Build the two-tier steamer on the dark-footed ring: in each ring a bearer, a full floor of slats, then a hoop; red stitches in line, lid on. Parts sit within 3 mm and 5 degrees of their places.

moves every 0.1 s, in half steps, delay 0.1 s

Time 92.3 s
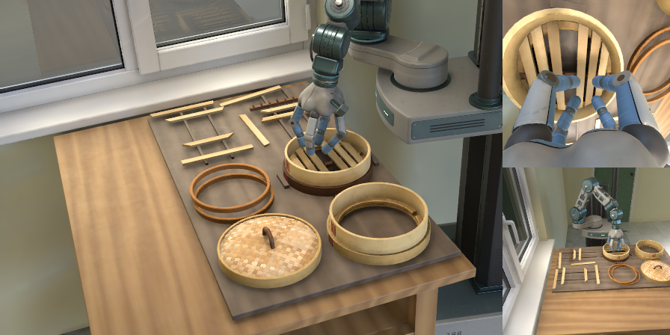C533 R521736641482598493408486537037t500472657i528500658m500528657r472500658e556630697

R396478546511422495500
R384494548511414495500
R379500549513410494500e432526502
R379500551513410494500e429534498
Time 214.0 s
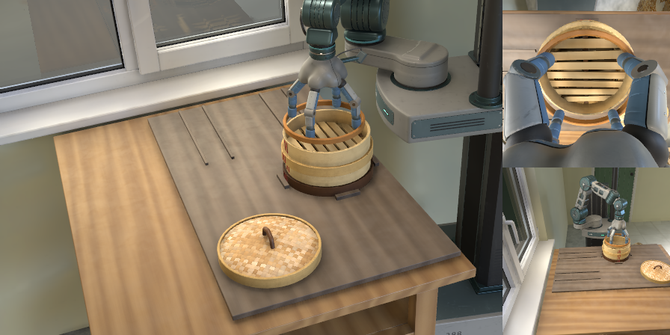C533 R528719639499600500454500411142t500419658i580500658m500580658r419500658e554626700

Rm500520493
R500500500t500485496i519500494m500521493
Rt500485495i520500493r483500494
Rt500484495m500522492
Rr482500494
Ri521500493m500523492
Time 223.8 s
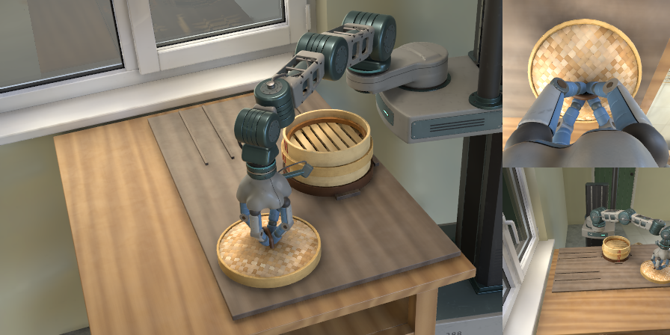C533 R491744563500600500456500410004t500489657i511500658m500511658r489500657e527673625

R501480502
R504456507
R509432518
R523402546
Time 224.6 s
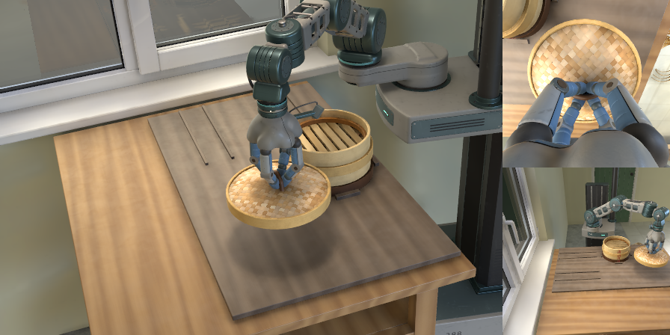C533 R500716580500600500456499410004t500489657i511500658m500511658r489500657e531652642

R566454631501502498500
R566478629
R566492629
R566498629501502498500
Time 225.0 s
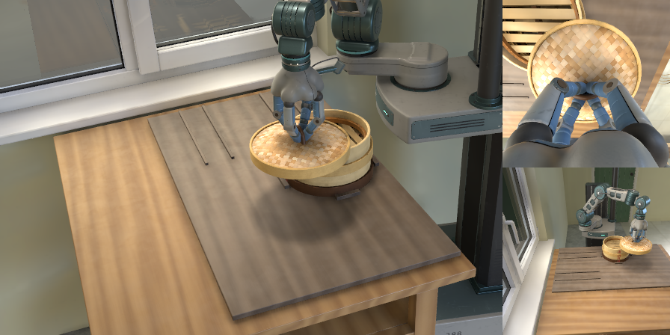C533 R513707608499600499455499411004t500489657i511500658m500511658r489500657e541636671

R565500626
R557508611
R545514591
R528518559
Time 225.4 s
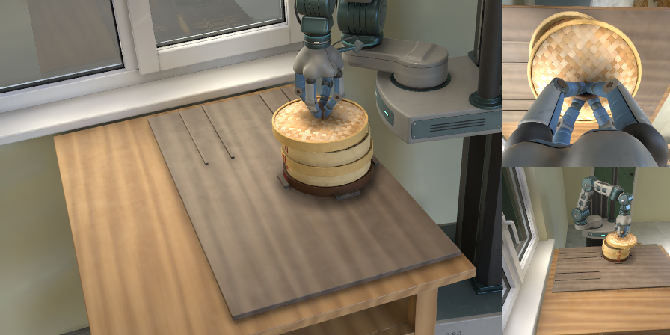C533 R526708632500600499454499411003t500489657i511500658m500511658r489500657e552627696

R515516531
R507510511
hold
hold
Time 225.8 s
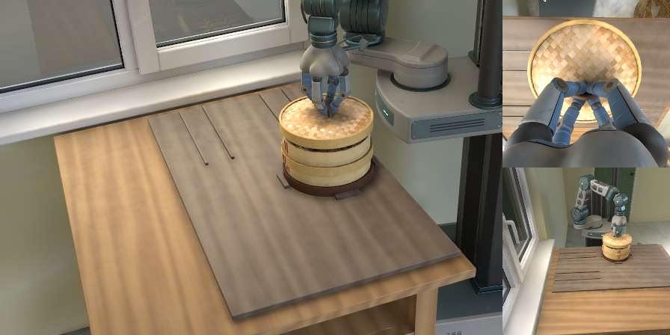C533 R529711638500600500454500411004t500489657i511500658m500511658r489500657e555625703

hold
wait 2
R500500500
R500502500t500506497i487501493m501487492r511501494
R500510500i487501493r511501494
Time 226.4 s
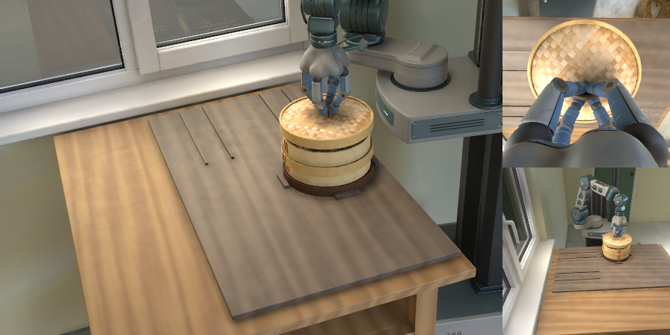C533 R529711638500600500454500411004t500489657i511500658m500511658r489500657e555625702

R500516500i487501493r511501494
R500518500i488501493m501487493r511501494
R500518500i488501493m501487493r511501494
R500514500i488501493m501487493r511501494
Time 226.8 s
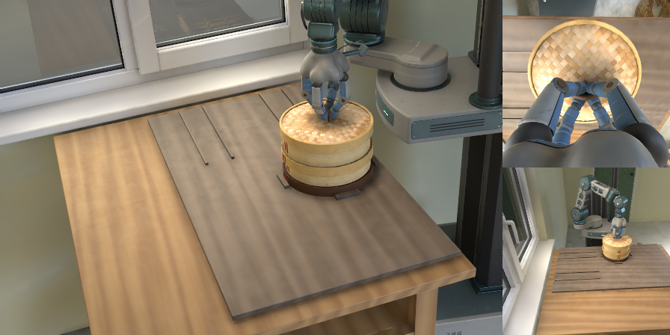C533 R529715638500600500454500411003t500489657i511500658m500511657r490500657e555626701

R500508500i488501493m501487493r511501494
Ri488501494m501487493r511501494
Ri488501494m501487493r511501494
Ri488502494m501487493r511501494
Ri488502494m501487493r511502494
R500500500t500504498i491501496m501490495r508501496
Rt500501499i497500498m500497498r503500498
Rt500499500i501500500m500501500r499500500
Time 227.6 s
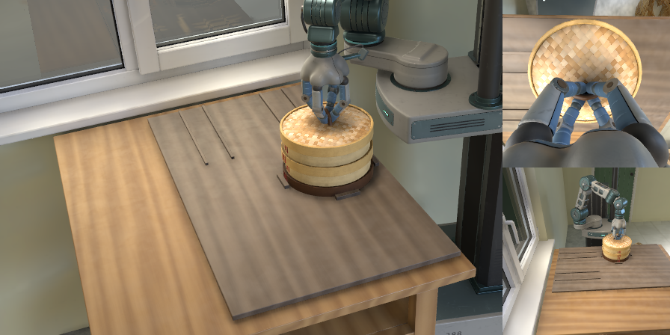C533 R529717638500600500454500411005t500488657i512500658m500512657r489500657e554626701

Rt500497500i503500500m500503500r497500500
Rt500495500i505500500m500505500r495500500
Rt500485499i517500499m500517499r483500499
Rt500484500i519500499m500518499r483500500
Rt500490501i512500500m500511500r489500500
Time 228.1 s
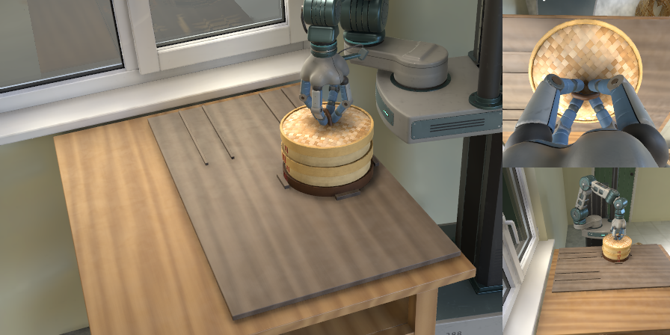C533 R529717638500600500454500411026t500477657i522500657m500522657r479500657e554626701

Rt500498501i503500500m500503500
hold
Rt500501500i498500500r501500500
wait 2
R500496500t500487500i512500500m500512500r487500500
R500488500t500478500i521500500m500521500r478500500
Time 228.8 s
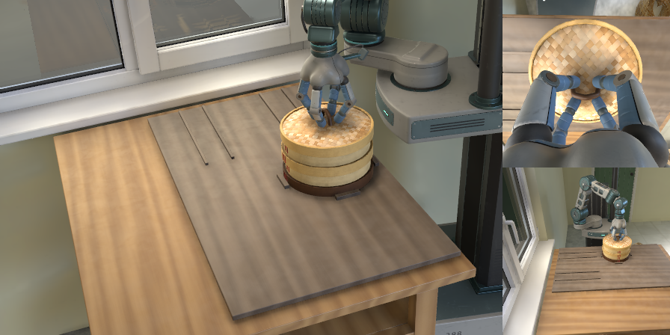C533 R529717638500600500454500411038t500472657i528500657m500529657r472500657e554626701

R500468500
R501450502
R502434501
R511428503
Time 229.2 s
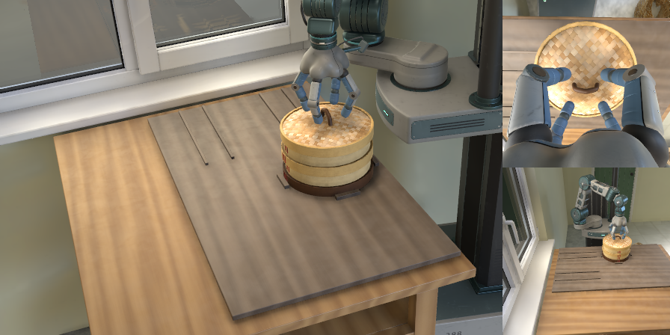C533 R529710638500600500454500411078t500451658i548500657m500548657r452500657e555625703

R527432507
R543444513
R554464517
R554482517
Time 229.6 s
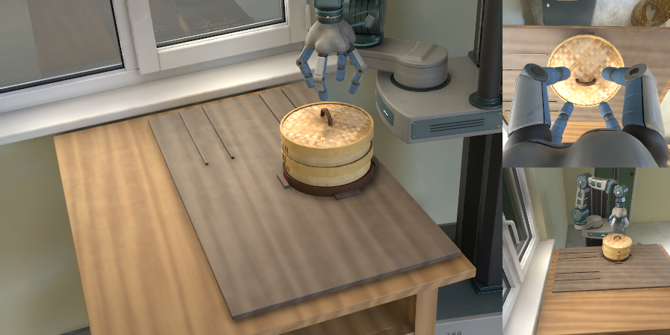C533 R535697640500600499454500411080t500450657i549500657m500550657r450500657e558623708

R540494512
R523498508
R509500504
hold
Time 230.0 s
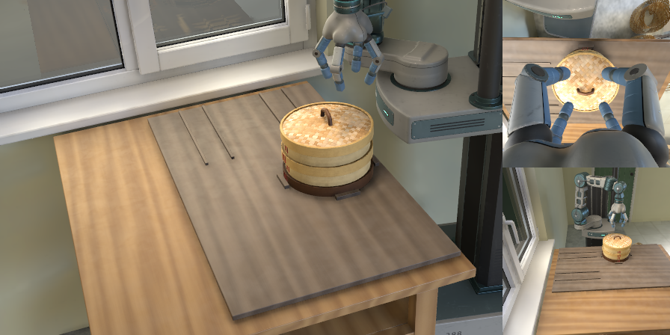C533 R543694642500600500454500411080t500450657i549500657m500550657r450500657e560622713

hold
hold
hold
hold
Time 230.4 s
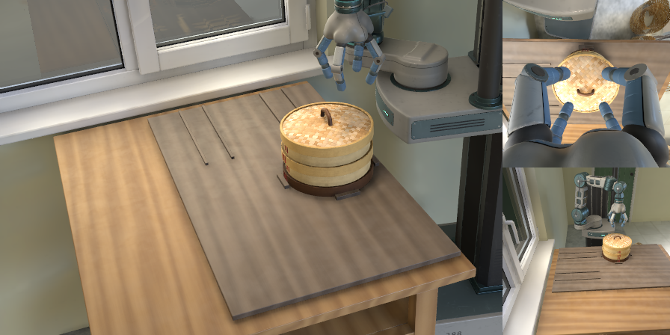C533 R544694643500600500454500411080t500450657i549500657m500550657r450500657e560622713

hold
hold
hold
hold
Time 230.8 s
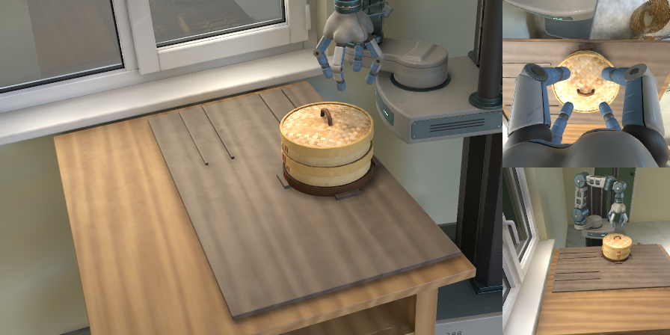C533 R544694643500600500454500411080t500450657i549500657m500550657r450500657e560622713

hold
hold
hold
hold
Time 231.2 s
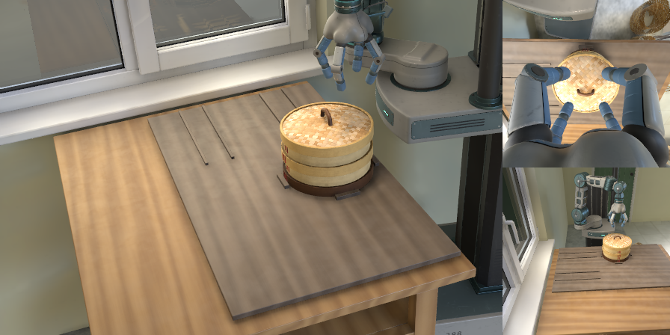C533 R544694643500600500454500411080t500450657i549500657m500550657r450500657e560622713

done
